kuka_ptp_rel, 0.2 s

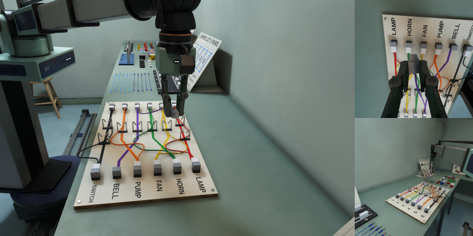R joints 41 98 228 228 0 -97 -148, 741 -589 210, 1 0 -100, -96 -29 -1, 16. Torso joints 606. Camera 760 -1053 415, -2 90 -44, 100 4 4

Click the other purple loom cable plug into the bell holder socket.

PTP_REL {A1 2.59, A2 -0.85, A3 -8.1, A4 -8.1, A5 0.00, A6 0.65, A7 0.27}
GRIP(0.1)
